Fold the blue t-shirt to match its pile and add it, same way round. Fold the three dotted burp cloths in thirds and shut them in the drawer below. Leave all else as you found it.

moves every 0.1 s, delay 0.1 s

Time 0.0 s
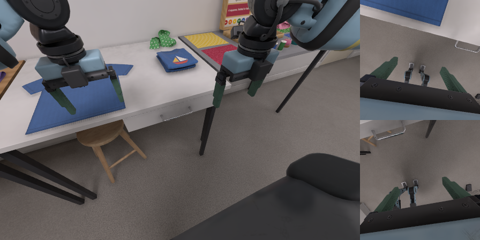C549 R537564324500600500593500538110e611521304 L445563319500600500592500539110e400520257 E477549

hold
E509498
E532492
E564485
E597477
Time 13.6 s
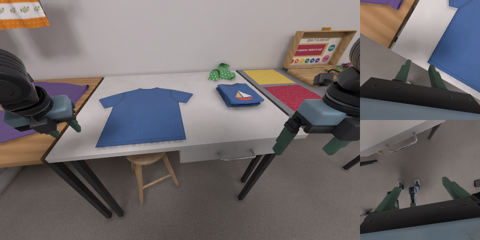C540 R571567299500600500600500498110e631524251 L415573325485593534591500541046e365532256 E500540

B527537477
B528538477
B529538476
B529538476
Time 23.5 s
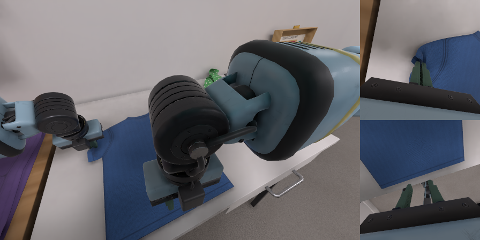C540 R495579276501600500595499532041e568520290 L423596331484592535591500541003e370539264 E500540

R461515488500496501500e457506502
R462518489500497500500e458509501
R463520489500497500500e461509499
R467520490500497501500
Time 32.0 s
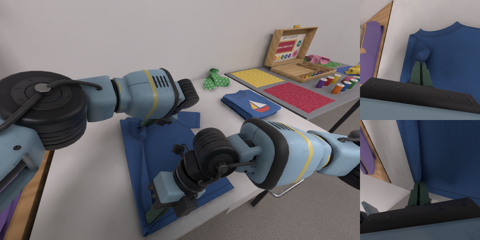C540 R481595274440575473568566531003e592558286 L465591350428568512568566531003e449534294 E500540

L500503500
hold
hold
hold
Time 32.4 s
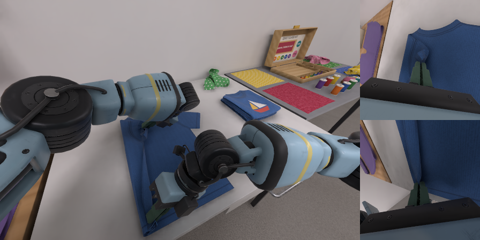C540 R481595274439574472568567531003e592559286 L465592350428568512568567531003e449534294 E500540

hold
R500500500500500500519 L500500500499500500519
hold
hold
hold
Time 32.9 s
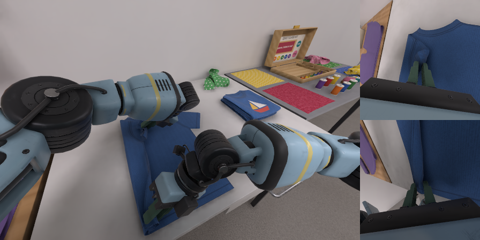C540 R481595274439574472568567531022e592559286 L465592350428568511568567531022e449535294 E500540

hold
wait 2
R501502501501500499500 L501500501501500500500
R501501501501500498500 L501500501501500499500
R502501501501500497500 L502499501501500497500
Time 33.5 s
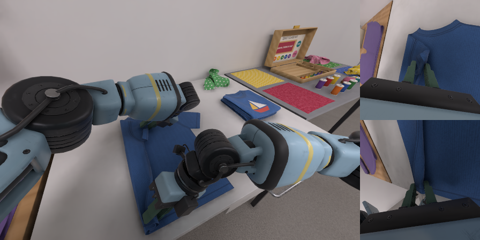C540 R481595274440575473568566531022e592558286 L465592350428568512568566531022e449535294 E500540

R502501501502500496500 L502499501502500496500
R503500501503500495500 L504500501502500495500
R504500501503500494500 L505500502502500494500
R505500502503500493500 L506501503503500493500
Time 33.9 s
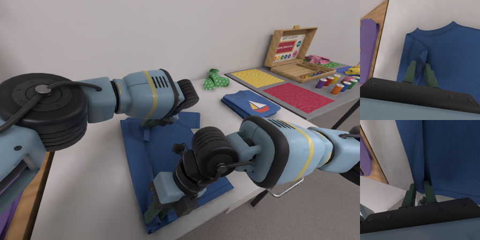C540 R483595274445580476573560533022e590555288 L467592351433573514573560533022e447533294 E500540

R505501502503500493500 L506501503503500493500
R505501503503500493500 L506501503503500493500
R505501503504500493500 L506502502503500493500
R505501503504500493500 L507502503504500493500
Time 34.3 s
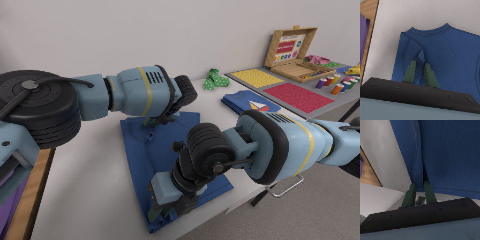C540 R485595276455587480579550536022e588550289 L470593352442579518579550536022e444532294 E500540

R506501502503500493500 L507502503504500493500e494496500
R507501503503500493500 L507502503503500493500e495496500
R508501504503500493500 L508502504503500493500
R509501504503500493500 L510502505503500493500
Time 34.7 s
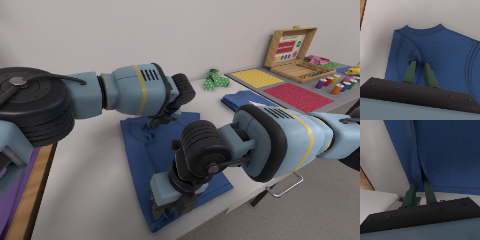C540 R488596277464592484584539538022e585546290 L473593353450584522584540538022e441531294 E500540

R511501505503500493500 L512501506503500493500
R513501505503500493500 L515501507503500493500
R513500506503500493500 L516501507503500493500
R512500506503500494500 L513500506503500494500
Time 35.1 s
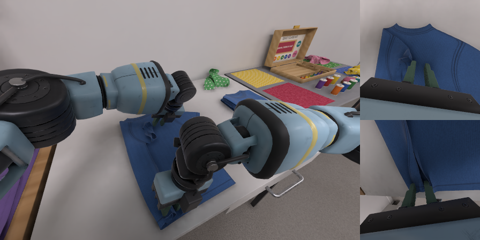C540 R493596279474596489587528540022e585542290 L479594356460588526587529540022e442532294 E500540

R510498505502500496500 L509498505503501495500
R509492504501500498500 L507493504503501497500
R508486503 L505486503503500498500
R506481502e506486497 L505480502503500498500
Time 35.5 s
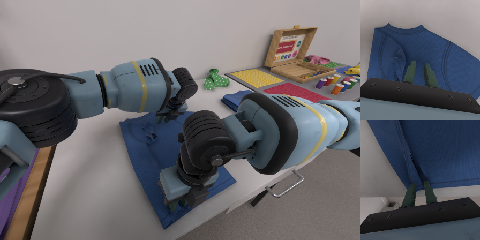C540 R498593281478597490588524540022e587539289 L483590358465589530589522540022e442531294 E500540

R505477502 L503476502503500498500
R503478502 L502477501502500498500
R503481502 L501481501
R502486501 L501486501501500499500e501489498
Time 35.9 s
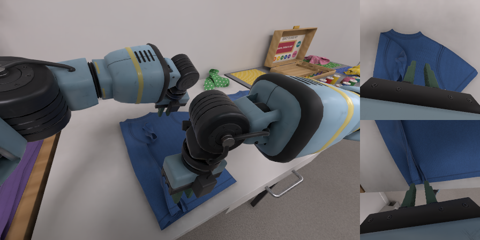C540 R499584282478597491588524540022e589534288 L484581359467589532589518541022e441526293 E500540

R501492500 L501491500e500491498
R500497500
hold
R500500500
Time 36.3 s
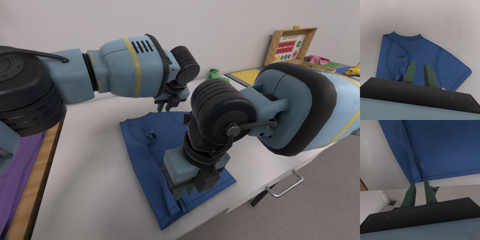C540 R500581282478597490588524540022e589532288 L484579359468589533590517541022e441524293 E500540

hold
R501500500500500500507 L500500499500500500508
R504500502500501500500 L499500497499501500500
R508499504501503499500 L497499494499502499500
R516498508502505498500 L495498489498504499500
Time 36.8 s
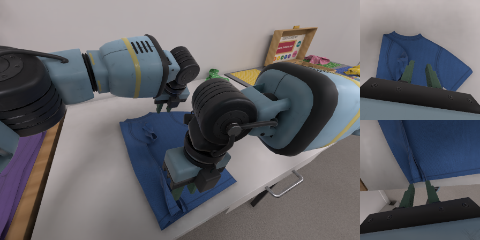C540 R501581283478597491589524539029e591532287 L484579358468589533590518540030e439524293 E500540

R524498511504507498500 L493497483496506498500
R533497515505510497500e529492486 L491496477495507497500
R540496518505513496500 L489495472494508497500
R543496520505514496500 L488495469493509497500
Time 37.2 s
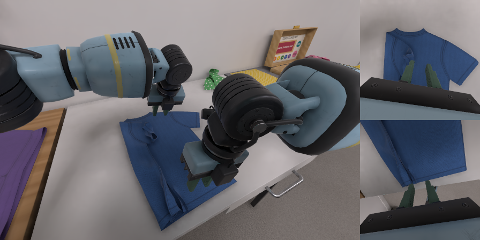C540 R513580288481598500594518529029e603530281 L480577349474592530594516530030e427521292 E500540

R544496520506514496500 L487496469492510497500
R545495520506514496500 L487495469492510497500e469493491
R545495521506513496500 L487495468493510497500
R545495520506513496500e526497476 L488495468493510497500
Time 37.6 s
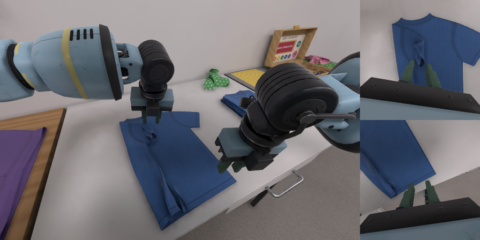C540 R533578297488599511599511509029e616530271 L474575336482596524598515514030e412518288 E500540

R545496520506514496500e523496476 L487496469492510496500
R545496520506514496500e520501478 L487495469492509496500
R545495520506514495500e518504480 L487494469493509497500
R545495520506514495500e517502480 L487494469493510497500
